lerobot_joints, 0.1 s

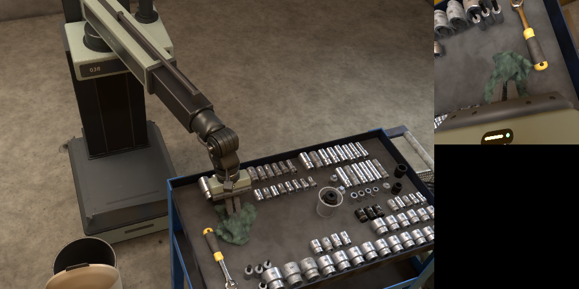R joints -15 182 -1 -70 -160, 813 209 912, 34 8 -94, -6 -99 -11, 6. Torso joints 652. Camera 1470 -147 2063, -61 26 -75, 34 94 5
{"j1.pos": -15.5, "j2.pos": 182.2, "j3.pos": -0.5, "j4.pos": -69.6, "j5.pos": -159.6, "grip.pos": 6, "t1.pos": 652.1}

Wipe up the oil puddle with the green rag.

{"j1.pos": -12.6, "j2.pos": 170.4, "j3.pos": 0.5, "j4.pos": -69.6, "j5.pos": -162.7, "grip.pos": 5, "t1.pos": 651.9}
